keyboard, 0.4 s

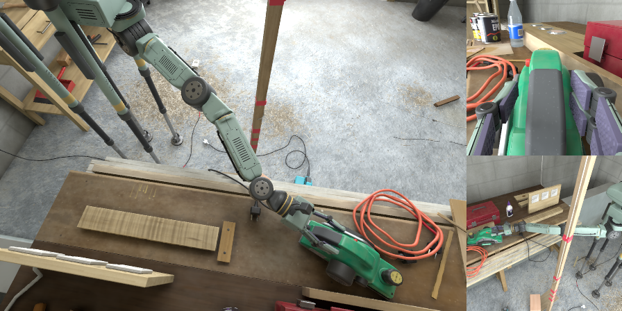R 282 679 84, 83 15 -54, -54 0 -84, 58. Camera 781, 0 89 45, 100 0 0

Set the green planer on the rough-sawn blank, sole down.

> x40
